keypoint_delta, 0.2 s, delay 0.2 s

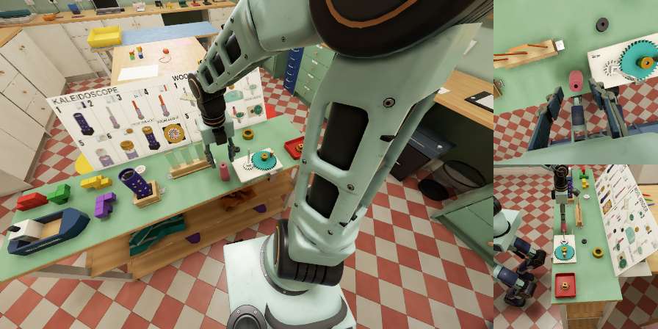R -91 472 379, 0 100 1, 91 0 42, 58. Camera 1352, 0 80 60, 100 0 0

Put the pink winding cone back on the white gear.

R501532499
